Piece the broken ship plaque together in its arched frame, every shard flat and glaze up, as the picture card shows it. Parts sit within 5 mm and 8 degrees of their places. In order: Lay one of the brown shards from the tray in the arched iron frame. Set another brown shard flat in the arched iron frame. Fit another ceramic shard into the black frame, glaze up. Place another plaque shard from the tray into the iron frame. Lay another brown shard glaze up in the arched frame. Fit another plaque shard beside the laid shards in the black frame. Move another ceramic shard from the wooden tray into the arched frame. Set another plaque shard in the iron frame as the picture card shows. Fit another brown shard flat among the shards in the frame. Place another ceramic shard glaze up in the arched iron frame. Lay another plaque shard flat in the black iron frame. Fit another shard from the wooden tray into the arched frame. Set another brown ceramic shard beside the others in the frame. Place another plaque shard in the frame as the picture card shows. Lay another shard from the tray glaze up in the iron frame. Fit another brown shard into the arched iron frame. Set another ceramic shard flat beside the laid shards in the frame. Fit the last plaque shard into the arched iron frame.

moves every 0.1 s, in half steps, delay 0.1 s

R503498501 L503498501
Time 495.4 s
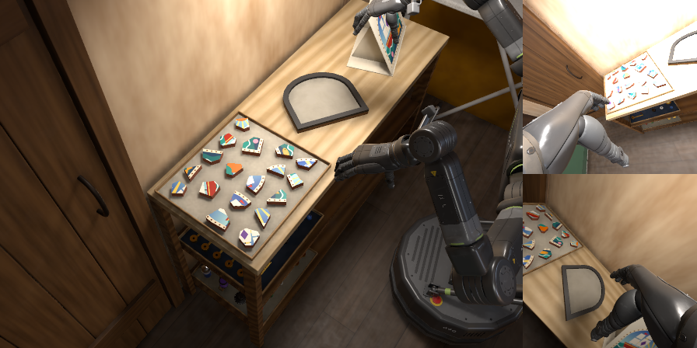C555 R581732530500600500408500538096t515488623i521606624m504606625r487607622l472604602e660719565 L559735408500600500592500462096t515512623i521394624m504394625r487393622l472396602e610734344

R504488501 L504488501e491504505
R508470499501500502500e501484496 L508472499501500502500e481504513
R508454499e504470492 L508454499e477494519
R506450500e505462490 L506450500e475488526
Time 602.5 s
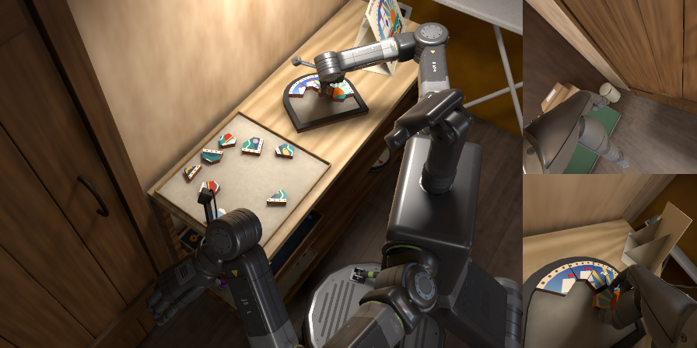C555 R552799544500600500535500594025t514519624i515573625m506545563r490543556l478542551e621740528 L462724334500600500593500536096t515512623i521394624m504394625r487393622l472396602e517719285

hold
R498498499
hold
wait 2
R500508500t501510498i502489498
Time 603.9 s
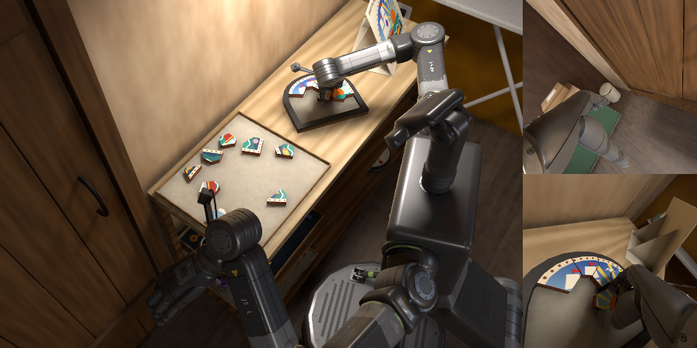C555 R552805544500600500534500594026t515518624i515573625m506544566r490542559l479541554e619739528 L462724334500600500593500536096t515512623i521394624m504394625r487393622l472396602e517719285

Rm500500502
Rt500504499i500496499r500500502l500499501
hold
R500498500501500498500t500503500i500497500
R498494499510500495500t500501500i500499500r500500499l500501500
R495490496519500493500t500499500i500501500
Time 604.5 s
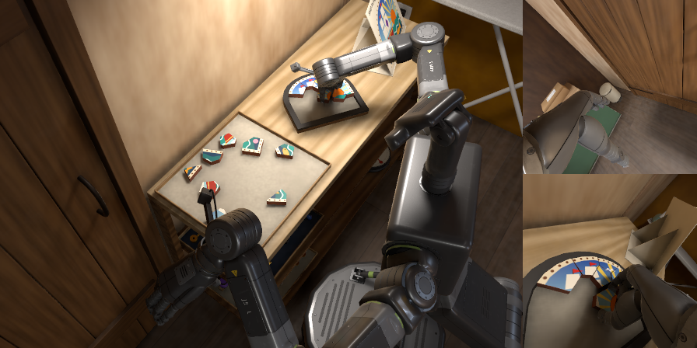C555 R552805544501600500534499594026t515518624i515574626m506544569r490541562l478540555e619739528 L462724334500600500593500536096t515512623i521394624m504394625r487393622l472396602e517719285

R494490495522500493500t500499500
R495492496522500493500t500498500i500502500
R503494505514500493500t500497500i500505500m500500501r500500501l500499501
R510496513t500498500i500504500m500500503r500500502l500500502
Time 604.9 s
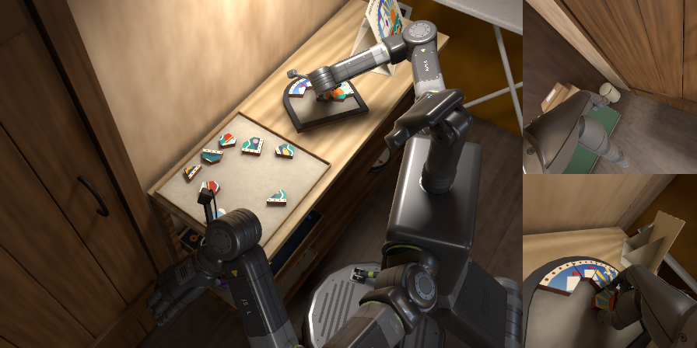C555 R551804544506599515534484593028t515517624i515575626m506544569r490541561l478541555e613738529 L462724334500600500593500536096t515512623i521394624m504394625r487393622l472396602e517719285

R513498519m500500503r500499503
R513498519r500500502l501500501
R511498515t501501500r500500502
R506498508r500500501
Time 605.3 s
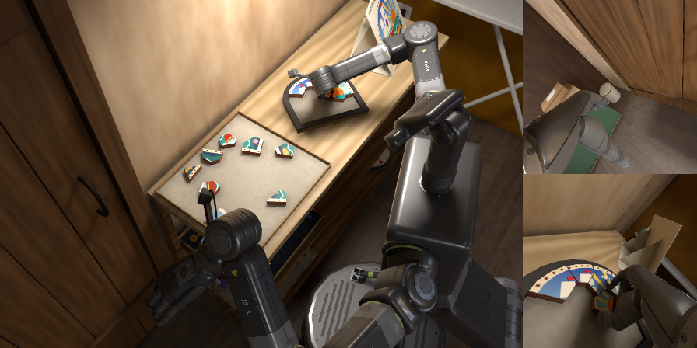C555 R553804547507598517534481592032t514514624i515579626m506544572r490540563l478540557e615739529 L462724334500600500593500536096t515512623i521394624m504394625r487393622l472396602e517719285

Rt501502500l500499501
hold
hold
Rt501503500
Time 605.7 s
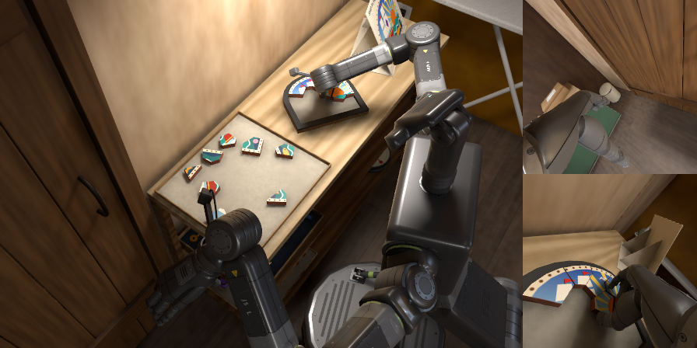C555 R553804548507598517534482592032t515514624i515579626m506544572r490540564l478539558e616739529 L462724334500600500593500536096t515512623i521394624m504394625r487393622l472396602e517719285

hold
hold
hold
hold
